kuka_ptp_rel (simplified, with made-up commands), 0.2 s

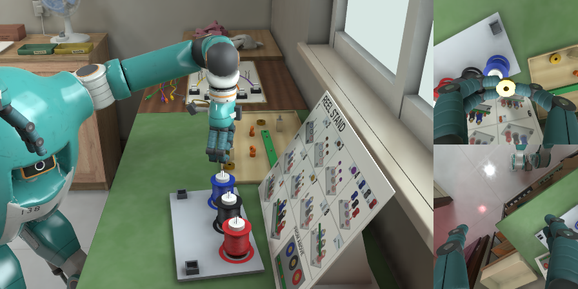R joints 163 85 -83 111 132 -111 -23, 379 -223 280, 0 0 -100, 0 100 0, 126, tips 0 -75 146, 12 74 147, -12 74 147. L joints 125 76 -69 101 -75 101 160, 520 225 122, -1 1 -100, -25 97 1, 20, tips 0 21 129, 12 -16 130, -12 -16 131. Torso joints 292. Base. Camera 1009 -551 628, -49 74 -46, 84 54 -2

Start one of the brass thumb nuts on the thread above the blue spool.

R: PTP_REL {A1 -0.10, A2 0.04, A3 -0.04, A4 0.11, A5 -0.05, A6 0.11, A7 -0.01}
L: PTP_REL {A1 0.03, A2 -2.78, A3 -0.99, A4 -0.95, A5 -1.07, A6 -1.17, A7 1.02}
L: GRIP(5.6)
SET_torso({t1 0.8})
